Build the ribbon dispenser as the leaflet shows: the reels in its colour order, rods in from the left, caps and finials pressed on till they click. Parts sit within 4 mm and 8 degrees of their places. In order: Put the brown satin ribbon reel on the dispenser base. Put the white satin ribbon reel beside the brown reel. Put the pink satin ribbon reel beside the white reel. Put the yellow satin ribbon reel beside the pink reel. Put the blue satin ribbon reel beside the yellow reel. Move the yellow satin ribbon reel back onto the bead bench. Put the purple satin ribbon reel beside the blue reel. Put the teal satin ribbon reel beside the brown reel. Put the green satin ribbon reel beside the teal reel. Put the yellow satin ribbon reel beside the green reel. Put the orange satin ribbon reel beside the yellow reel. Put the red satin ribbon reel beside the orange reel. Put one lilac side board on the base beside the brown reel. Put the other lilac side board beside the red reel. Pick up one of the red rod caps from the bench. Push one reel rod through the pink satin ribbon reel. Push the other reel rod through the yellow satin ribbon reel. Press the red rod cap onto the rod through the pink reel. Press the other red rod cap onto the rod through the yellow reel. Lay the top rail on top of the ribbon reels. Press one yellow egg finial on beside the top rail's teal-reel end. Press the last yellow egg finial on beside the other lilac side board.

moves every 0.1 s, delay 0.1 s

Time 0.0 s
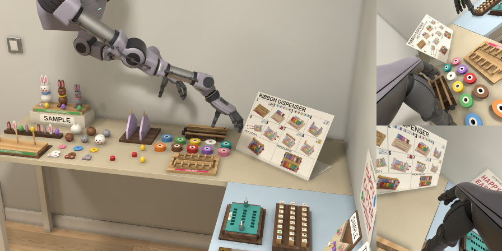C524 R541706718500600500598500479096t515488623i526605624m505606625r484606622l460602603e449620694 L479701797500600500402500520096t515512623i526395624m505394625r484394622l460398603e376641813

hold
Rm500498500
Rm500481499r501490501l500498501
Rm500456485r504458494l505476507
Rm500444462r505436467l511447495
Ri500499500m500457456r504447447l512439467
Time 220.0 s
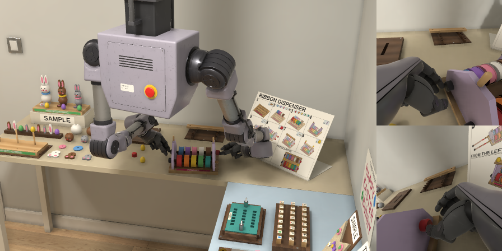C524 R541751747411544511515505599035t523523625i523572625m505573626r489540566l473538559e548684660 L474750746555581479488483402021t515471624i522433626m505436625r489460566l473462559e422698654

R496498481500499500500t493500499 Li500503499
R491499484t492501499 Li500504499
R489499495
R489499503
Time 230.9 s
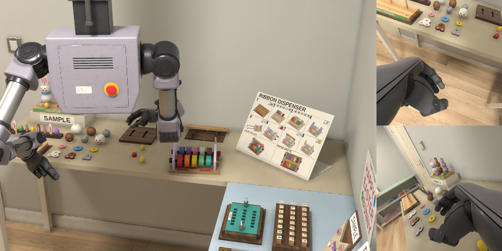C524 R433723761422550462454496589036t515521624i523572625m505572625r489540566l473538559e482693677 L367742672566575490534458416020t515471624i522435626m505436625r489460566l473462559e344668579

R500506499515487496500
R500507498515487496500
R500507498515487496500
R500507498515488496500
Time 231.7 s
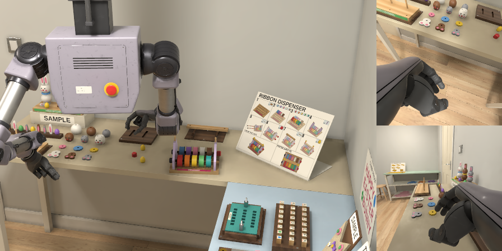C524 R434729760443574464424470558036t515521624i523572625m505572625r489540566l473538559e480689686 L367742673566575490534458416020t515471624i522435626m505436625r489460566l473462559e344668579

R500507498514487497500
R500507498515488496500
R500507497515487496500
R500508497515487496500
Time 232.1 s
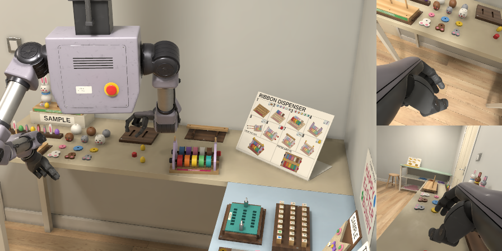C524 R434733760453584472414463536036t515521624i523572625m505572625r489540566l473538559e478688688 L367742673566575490534458416020t515471624i522435626m505436625r489460566l473462559e344668579

R500508498515487496500
R500507497514488496500
R500508496515488496500
R500508497515487496500
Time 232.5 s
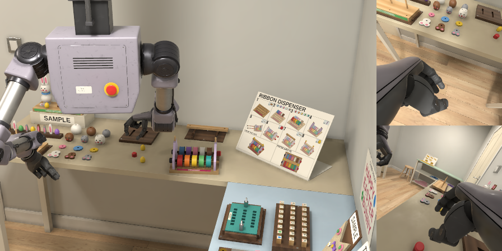C524 R435737759463591485407464508036t515521624i523572625m505572625r489540566l473538559e475687689 L367742673566575490534458416020t515471624i522435626m505436625r489460566l473462559e344668579

R500509497514487496500
R500508498515487496500
R500509496515487496500
R501509496515487496500
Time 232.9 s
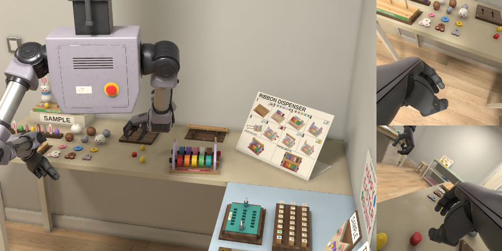C524 R435740758469595497406468487036t515521624i523572625m505572625r489540566l473538559e473687688 L367742673566575490534458416020t515471624i522435626m505436625r489460566l473462559e344668579

R501509496514488496500
R501508497514488497500
R500509496515487496500
R501509497515487496500
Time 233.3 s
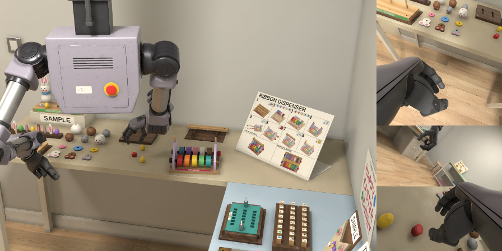C524 R436744757473595513410480461036t515521624i523572625m505572625r489540566l473538559e469689685 L367742673566575490534458416020t515471624i522435626m505436625r489460566l473462559e344668579

R501509497515487496500
R501510497514488496500
R501510497514489496500
R501511497511491497500
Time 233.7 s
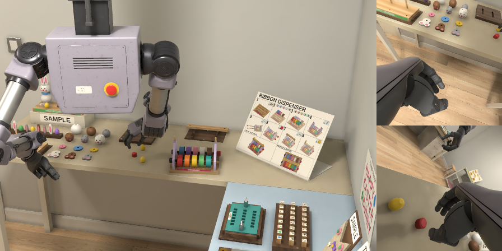C524 R436748756474593527417493445036t515521624i523572625m505572625r489540566l473538559e466689682 L367742673566575490534458416020t515471624i522435626m505436625r489460566l473462559e344668579

R500511498507494498500
R500507499503497499500
hold
hold
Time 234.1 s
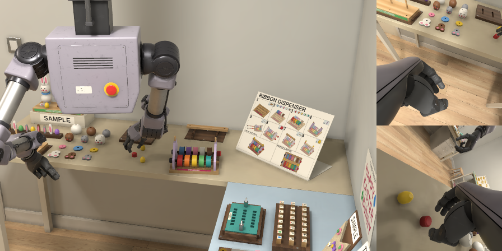C524 R436751756474591533421500438036t515521624i523572625m505572625r489540566l473538559e465690680 L367742673566575490534458416020t515471624i522435626m505436625r489460566l473462559e344668579

hold
R500508501
R501516501
R501518500
R501514500
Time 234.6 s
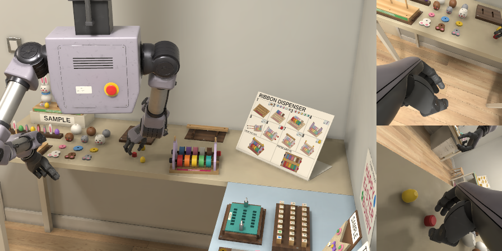C524 R436755756474591533421500438036t515521624i523572625m505572625r489540566l473538559e466690681 L366742673566575490534458416020t515471624i522435626m505436625r489460566l473462559e344668579

R500509500
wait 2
Rm500498500
Rt500503500i500496500m500495500
hold
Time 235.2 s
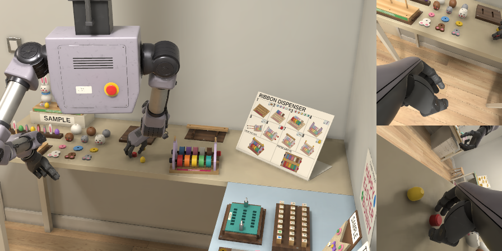C524 R437758756474591533421500438036t515521624i523572625m505572625r489540566l473538559e466689682 L367742673566574490534458416020t515471624i522435626m505436625r489460566l473462559e344668579

Rt500503500m500495500
Rt500503500i500496500m500495500
Rt500503500i500496500m500495500
Rt500503500i500496500m500495500
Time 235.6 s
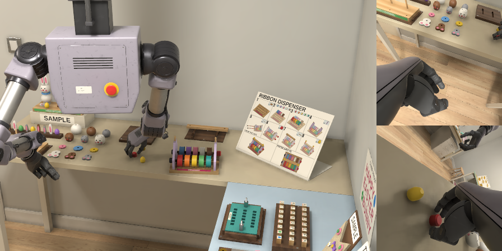C524 R436758756474591533421500438029t515524624i523570625m505566625r489540566l473538559e466689682 L366742673566575490534458416020t515471624i522435626m505436625r489460566l473462559e344668579

Rt500503500i500495500m500495500
Rt500503500i500495500m500495500
Rt500499500i500495500m500499500
Ri499495500
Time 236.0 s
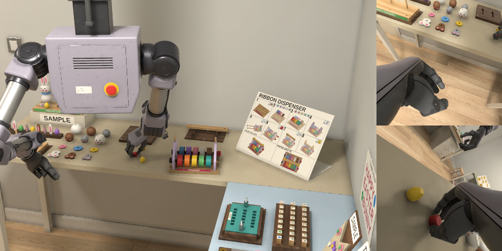C524 R436758756474591533421500438022t515527624i522566625m505561626r489540566l473538559e466689682 L366742673566575490534458416020t515471624i522435626m505436625r489460566l473462559e344668579

Ri499494500
hold
Ri499493499
Ri499493499
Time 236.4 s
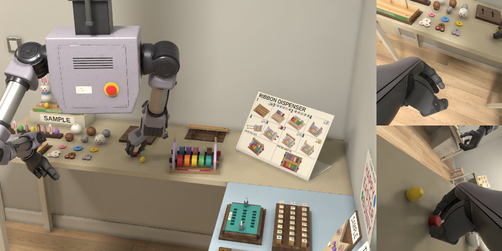C524 R436758756474591533421500438021t515525624i522561626m505561626r489540566l473538559e466689682 L366742673566575490534458416020t515471624i522435626m505436625r489460566l473462559e344668579

Rt501507499i500495499m500496499
Rt502521495i499491497m500490496r500500498l500500498
Rt503533489i499486494m500485493r500500497
R500499499500500500500t503534487i499484493m500485493l500500497
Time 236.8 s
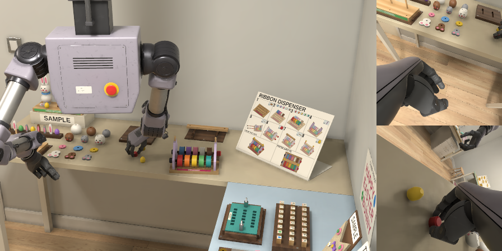C524 R436758756474591533421500438017t515527624i521558626m505559625r489540565l473538558e466689682 L366742673566575490534458416020t515471624i522435626m505436625r489460566l473462559e344668579

R500489498499501501500t504534486i498481492m500483492r500500497
R500479496497503502500t504530488i499483493m500484492r500500497l500500498
R499479492492506504500t503524492i499486495m500487494l500500498
R498486487488509506500t504527490i499485494m500486493r500500497l500500498
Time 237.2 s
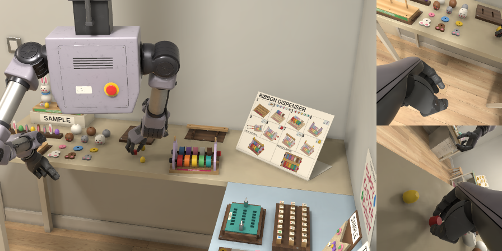C524 R437754755474591532420498440015t514528624i521558626m505559625r489540562l473538556e466690680 L366742673566574490534458416020t515471624i522435626m505436625r489460566l473462559e344668579

R498490484486510506500t504530488i499483493m500484492l500501498
R499490483485510507500t505533486i498481492m500483491r500501497l500501498
R498490484485511507500l500501498
R499490484485511507500r500501498l500501498
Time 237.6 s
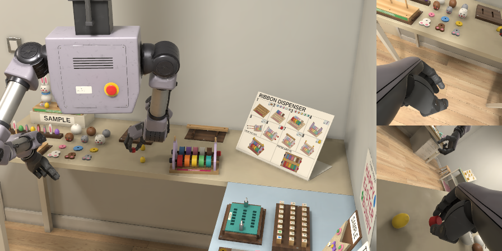C524 R435748749469593519414481453015t514528624i521558626m505559625r489540558l473539553e469692676 L366742672566574490534458416020t515471624i522435626m505436625r489460566l473462559e344668579

R498490483485511507500t504530488i499483493m500484492r500501499
R499491483486510507500t503525491i499485494m500487493r500501499l500501499
R498491484485511507500t503524492i499486495m500487494r500501499l500501499
R498491484485511507500t504527490i499484494m500486493r500501499
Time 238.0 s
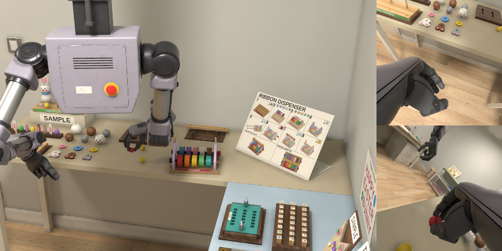C524 R435744741462593504410465473015t514528624i521558626m505559625r488542557l472540551e473695671 L367742673566574490534458416020t515471624i522435626m505436625r489460566l473462559e344668579

R499491484485511508500t504526491i499485494m500487494r500501499
R499491483486511508500t503524492i499486495
R499491483486511507500t504527490i499484494m500486493
R498491482485511507500t503524492i499486495m500488495
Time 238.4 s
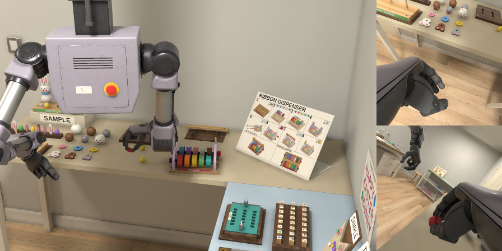C524 R434740734453588492412452496016t515528624i521558626m505559625r488543555l472540551e477697663 L367742673566574490534458416020t515471624i522435626m505436625r489460566l473462559e344668579

R498492483485511507500
R499492483486510507500
R499492483486510507500m500487494
R499492483486511508500
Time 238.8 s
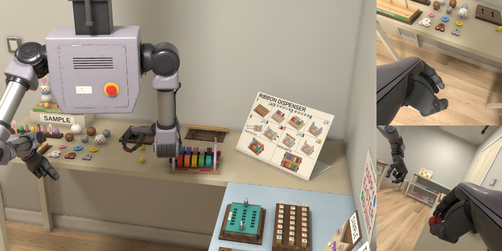C524 R433736727443580483418446520016t515528624i521558626m505559626r488543555l472540551e481698654 L367742673566574490534458416020t515471624i522435626m505436625r489460566l473462559e344668579

R499493483485511507500t503526491i499485494
R499492482485511507500
R498492482486511507500t503525492i499486495m500488494
R499493482486511507500
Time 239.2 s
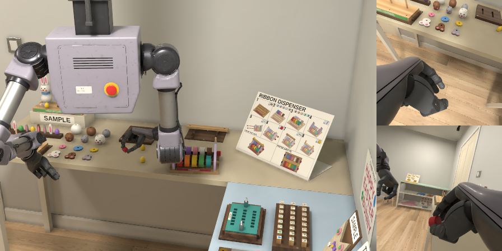C524 R432732719432570477429445544016t515528624i521558626m505558626r488543555l472540551e485699644 L367742673566574490534458416020t515471624i522435626m505436625r489460566l473462559e344668579

R499493482486511507500
R499492482485511507500i499487495
R498492482485511507500
R498493482485511508500
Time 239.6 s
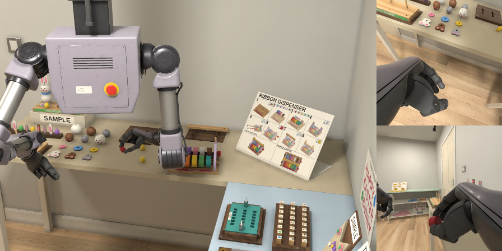C524 R431729712422558475442451565016t515528624i521558626m505558625r488543555l472540551e487697631 L367742673566574490534458416020t515471624i522435626m505436625r489460566l473462559e344668579

R498493482486511508500
R499493483487510507500
R499494486489508505500
R499496490492506504500
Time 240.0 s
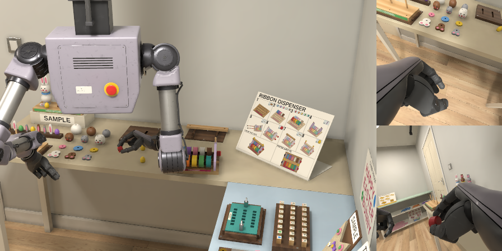C524 R430725704413544477458461582016t515528624i521558626m505558625r488543555l472540551e487694619 L367742672566574490534458416020t515471624i522435626m505436625r489460566l473462559e344668579

R499498495496503502500
hold
hold
R500500500500500500500
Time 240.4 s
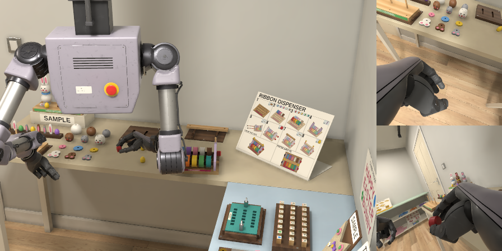C524 R430724702411540479464466587016t515528624i521558626m505558625r488543555l472540551e487692614 L367742672566574490534458416020t515471624i522435626m505436625r489460566l473462559e344668579

B500499499
B503494494
B507485485
B512474474
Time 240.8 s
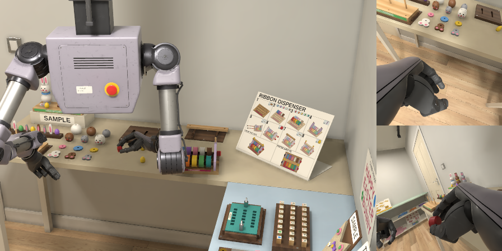C524 R431724702410539480465466587016t515528624i521558626m505558625r488543555l472540551e487692614 L368742673566575489533458416020t515471624i522435626m505436625r489460566l473462559e345668580

B516464463
B520454454
B523447447
B525442442
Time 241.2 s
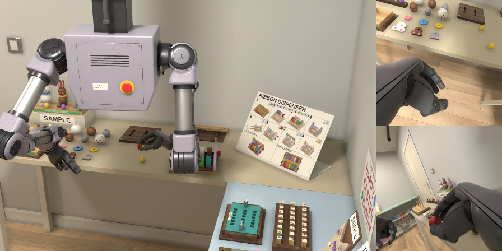C524 R455724709409539490475466591016t515528624i521558626m505558625r488543555l472540551e499692615 L389742688564575482524458412020t515471624i522435626m505436625r489460566l473462559e354668595

B526437437
B527435435
B526437437
B525439439
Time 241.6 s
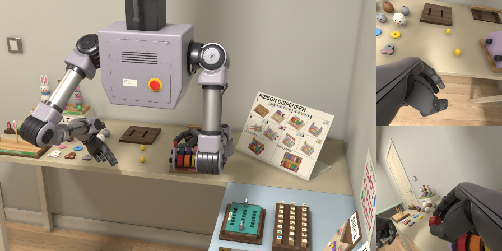C524 R499724714409540509494466594016t515528624i521558626m505558625r488543555l472540551e525692613 L430742707559575469505458409020t515471624i522435626m505436625r489460566l473462559e379668625

B523445444
B521451450
B517461460
B513471470
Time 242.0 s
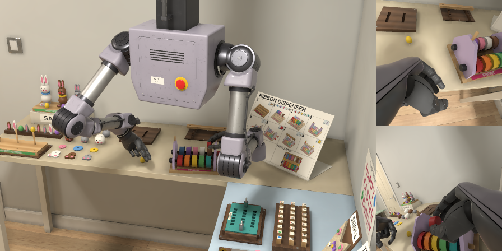C524 R528724712411540521507466594016t515528624i521558626m505558625r488543555l472540551e538692609 L459742714554574461493458410020t515471624i522435626m505436625r489460566l473462559e395668639

B508482482
B504492492
hold
hold
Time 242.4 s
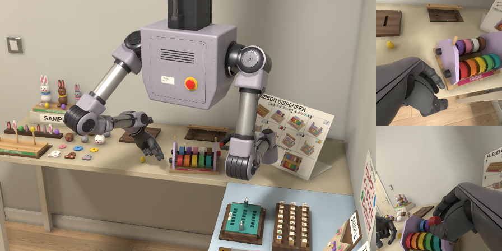C524 R538724711412540525511466593016t515528624i521558626m505558625r488543555l472540551e545692606 L469742716553574459489458410020t515471624i522435626m505436625r489460566l473462559e404668645

hold
hold
hold
hold
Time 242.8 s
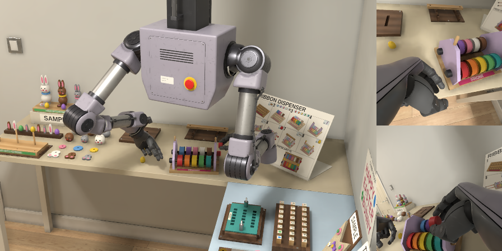C524 R537724711412540525511466593016t515528624i521558626m505558625r488543555l472540551e545692606 L468742716553574459489458410020t515471624i522435626m505436625r489460566l473462559e403668645

R503510505498499501500 L501502504503499500500
R506522511497498502500 L502505507507499499500
R510533517495497503500 L504508511510499499500
R512540520494497503500t503529489i499486494m500487493 L504510512512498499500
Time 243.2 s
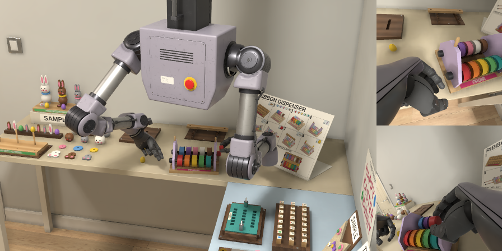C524 R539730714410538522510469594016t515528624i521558626m505558625r488543555l472540551e547694610 L468744718553577464490464407020t515471624i522435626m505436625r489460566l473462559e405669644

R513543521493497503500t504532487i499484493m500485492 L505512512512498498500
R511542519493497503500t504535486i499482493m500484492 L506513511511498498500
R503533515495498502500 L508512508508498499500
R496522509 L508510504505499500500
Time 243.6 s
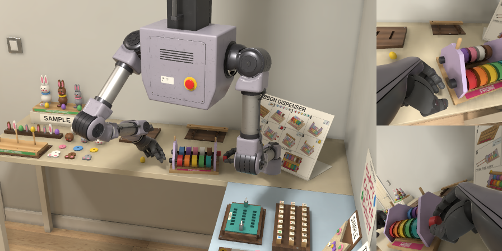C524 R543747721407535515507478597015t515528624i521558626m505558625r488543555l472540551e555698626 L471749723556580478492479403020t515471624i522435626m505436625r489460566l473462559e412672641

R494512502 L505507500503500500500
R497504500t504531487i499484493m500485492
Rt504525491i499487495m500488494
hold
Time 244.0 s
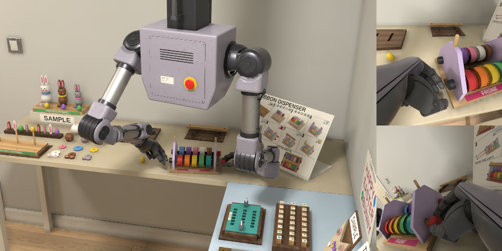C524 R542751723407535514507479598015t514528624i521558626m505558626r488543555l472540551e556699631 L473751724556581481492483402020t515471624i522435626m505436625r489460566l473462559e417674639

hold
L500500500
L499500500
L498500500
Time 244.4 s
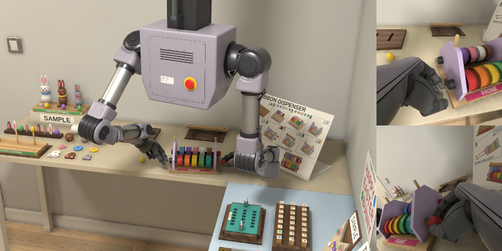C524 R542751723408535514507479598015t515528624i521558626m505558626r488543555l472540551e555699631 L473751724556581481492483402020t515471624i522435626m505436625r489460566l473462559e417674639

hold
hold
hold
R498501502500503504500 L502500500500499500500
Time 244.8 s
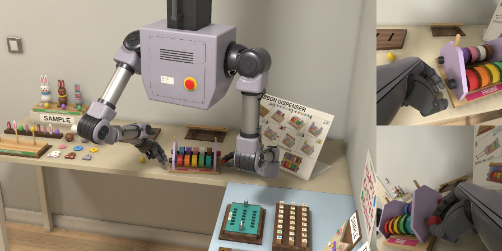C524 R542751723408535514507479598015t515528624i521558626m505558626r488543555l472540551e555699631 L472751724556581481492483402020t515471624i522435626m505436625r489460566l473462559e417674639

R496502503500505508500 L504500500500498500500
R495502502500504506500 L505500500
R495500501 L504499500
R494500501 L502499500
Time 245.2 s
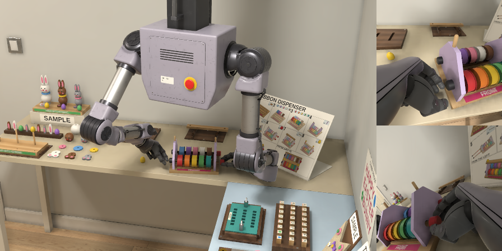C524 R540751724406528519513480597015t515528624i521558626m505558626r488543555l472540551e555699631 L474751724556581482494483402020t515471624i522435626m505436625r489460566l473462559e420675638

R494500500 L501500500
R493500500
R493500500
R494500501 L500500500
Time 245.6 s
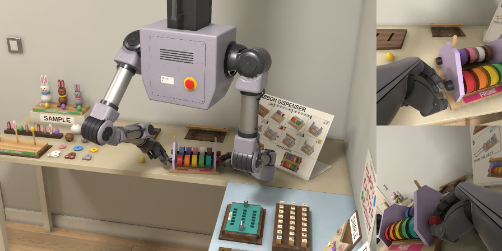C524 R537751724406529519513480597015t515528624i521558626m505558626r488543555l472540551e553699631 L474751724556581482494483402020t515471624i522435626m505436625r489460566l473462559e420675638

hold
R499500500 L501500500
Rt503528489i499485494m500487493
R498500500t502525491i499487495m500488494
Rt503528490i499485494m500487494 L501500500
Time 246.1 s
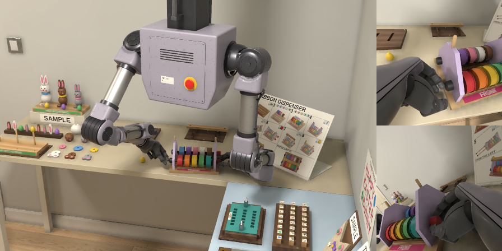C524 R536751724406529519513480597015t515528624i521558626m505558625r488543555l472540551e552699631 L474751724556581482494483402020t515471624i522436626m505436625r489460566l473462559e420675638

Rt504531488i499484494m500485493 Li500500499
Rt505534486i499482493m500484492
Rt503526491i499487495m500487494
R499500500t501509498i500495498m500495498 L500500500
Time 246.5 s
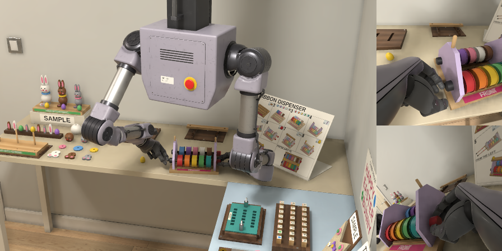C524 R536751724406529519513480597015t514528624i521558626m505559626r488543555l472540551e552699631 L474751724556581482494483402020t515471624i522436625m505436625r489460566l473462559e420675638

R500500500t500499500i500501500m500501500 L499500500
Li500499501
Rt500499500i500501500m500501500 L499500500
Ri500501500
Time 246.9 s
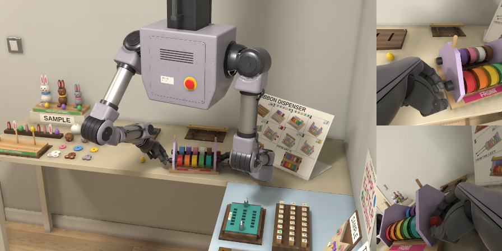C524 R536751724406529519513480597019t514526624i522560626m505560626r488543555l472540551e552699631 L474751724556581482494483402020t515471624i522435625m505436625r489460566l473462559e420675638

Rt500498500i500503500m500503500
R501499499500499497500t501495499i501508499m500509499r500499503l500499502 Li500501500
R503499499499498493500t501492499i501512499m500512499r500499505l500499504
R505498499499497491500t501494500r500499505l500499504
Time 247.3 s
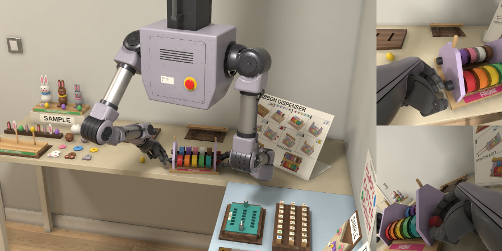C524 R537751724407531518512479597028t514523624i522565626m505566625r488542557l472540552e551698631 L474751724556581482494483402020t515471624i522435625m505436625r489460566l473462559e420675638

R506498499499497491500t500498500m500504500r500499505l500499505
R507499499499498494500t500502500r500499505l500499504
R508500501t500503500r500499505l500499504
R507498512
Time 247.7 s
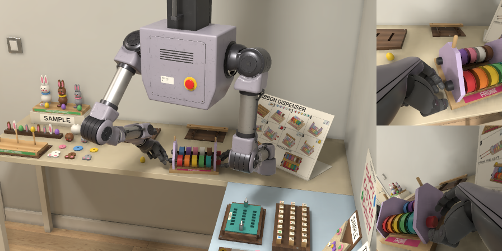C524 R540751723410541514506480598037t515520624i523573625m505572625r489541564l473538558e551698630 L474751724556581482494483402020t515471624i522436625m505436625r489460566l473462559e420675638

R503496522 L501500500
R499496519
R497498508
R494500500 L502500498
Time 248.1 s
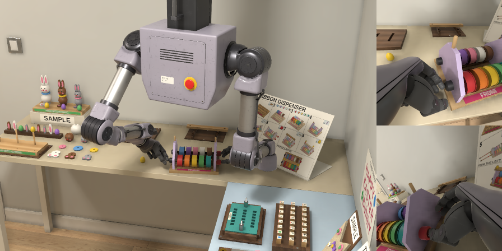C524 R540750730410541514506480598037t515521624i523573625m505572625r489541566l473538559e552699635 L474751724556581482494483402020t515471624i522436625m505436625r489460566l473462559e420675638

R491500501 L505500498i500499500
R489500502t502500501 L508500498
R487500502 L509500498
Rt504502501 L509500498
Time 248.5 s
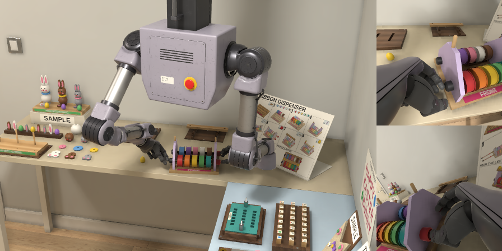C524 R540749730410542513505480598038t511519624i523573625m505572625r489541566l473538559e551699636 L474751723555581483494483402019t515471624i522438624m505436625r489460566l473462559e422675637

R487503501t506503501 Li500497501
Rt508504501 Li500495502
Li501494502
R488503500501503502500t509505501 Li501493503
